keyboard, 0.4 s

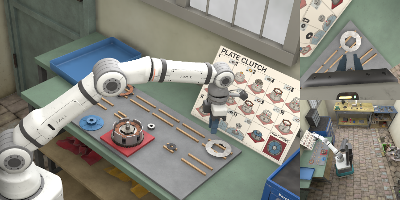R 273 1060 1312, -1 100 0, 10 0 -99, 21. Base. Camera 1176, 3 59 81, 100 -5 0

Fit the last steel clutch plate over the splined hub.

> d24 f45 s3 e3
